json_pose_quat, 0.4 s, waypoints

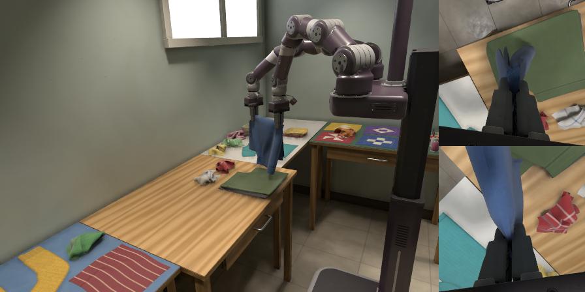R 609 -167 1093, 0 0 -100, 50 87 0, 9. L 424 -68 1092, 1 0 -100, 50 86 0, 8. Base. Camera -107 1273 1485, 53 -79 -32, -84 -54 -7
{"right": {"position": [0.609, -0.167, 1.093], "rotation": [0.000, 0.258, 0.966, 0.001], "gripper": 0.009}, "left": {"position": [0.424, -0.068, 1.092], "rotation": [0.003, 0.261, 0.965, 0.000], "gripper": 0.008}, "base": [0.000, 0.000, 0.000]}

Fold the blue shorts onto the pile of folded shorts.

{"right": {"position": [0.606, -0.167, 1.093], "rotation": [0.002, 0.288, 0.958, 0.010], "gripper": 0.006}, "left": {"position": [0.428, -0.058, 1.093], "rotation": [0.007, 0.291, 0.957, 0.010], "gripper": 0.004}, "base": [0.000, 0.000, -0.001]}
